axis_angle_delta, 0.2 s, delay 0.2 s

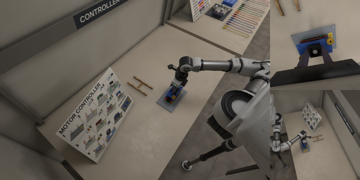R 541 -155 99, 0 -1 -100, 19 -98 1, 39. Base. Camera 291 412 900, 42 -38 -83, -64 -77 2

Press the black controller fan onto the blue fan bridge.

position: 0.1 0.1 -0.1; rotation: 0.98 0.17 0.00 0.5; gripper: 5.4
base: 0.0 0.0 0.0
